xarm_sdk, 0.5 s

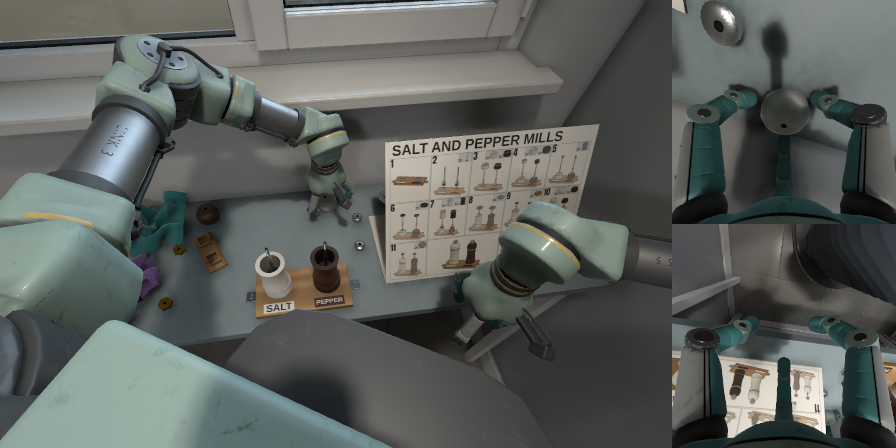R 365 -123 88, 0 0 -100, -15 99 0, 63, tips 0 -40 147, 34 20 147, -34 20 146. L 581 249 24, 19 10 -98, -97 15 -17, 70, tips 0 43 147, 37 -21 147, -37 -21 147. Base. Head 21 52. Camera 97 28 611, 57 22 -79, 37 -93 0
right.set_servo_cartesian([365.4, -122.8, 87.5, -180.0, 0.1, -171.4])
right.set_gripper_position(378)
right.move_thumb(0.0, -39.6, 146.8)
right.move_index(34.3, 20.0, 146.9)
right.move_middle(-34.2, 19.7, 146.5)
left.set_servo_cartesian([581.3, 248.8, 24.4, -170.1, 7.4, -97.6])
left.set_gripper_position(416)
left.move_thumb(0.0, 43.0, 146.9)
left.move_index(37.2, -21.2, 146.8)
left.move_middle(-36.8, -21.2, 146.6)
base.move(0.0, 0.0, 0.0)
head.move(21.5, 52.1)

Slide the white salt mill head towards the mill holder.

right.set_servo_cartesian([365.0, -122.7, 87.7, -179.9, 0.1, -171.3])
right.move_thumb(0.0, -40.2, 146.8)
right.move_index(34.2, 19.9, 147.0)
right.move_middle(-34.3, 19.9, 146.4)
left.set_servo_cartesian([581.1, 249.0, 21.0, -170.1, 7.5, -97.5])
left.set_gripper_position(361)
left.move_thumb(0.0, 37.7, 146.7)
left.move_index(32.2, -19.2, 146.8)
left.move_middle(-32.8, -18.2, 146.6)
